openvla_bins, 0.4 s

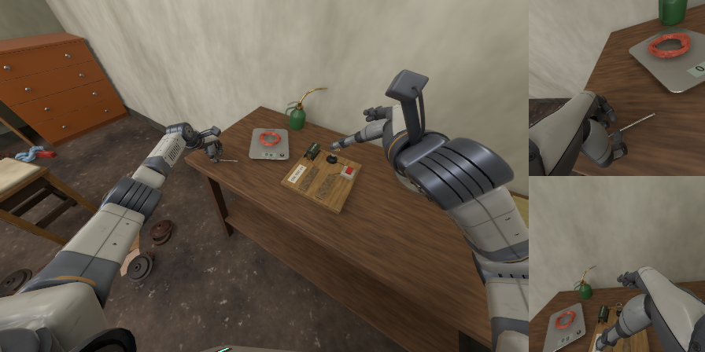R 194 -102 385, -37 -12 92, 74 -64 22, 96, tips 15 -12 123, 21 106 124, 4 106 125, -13 107 122, -28 104 102. L -184 -74 737, 24 68 69, -7 72 -69, 8, tips 17 -30 106, 18 -64 108, 7 -44 74, -10 -40 63, -22 -40 57. Camera 512, 0 -67 -75

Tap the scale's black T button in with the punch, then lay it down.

128 128 128 128 128 128 255 128 128 128 128 128 128 128 128 128 128 128 128 128 128 128 127 108 96 167 127 128 65 128 132 127 128 124 128 128 128 128 128 128 130 129 128 129
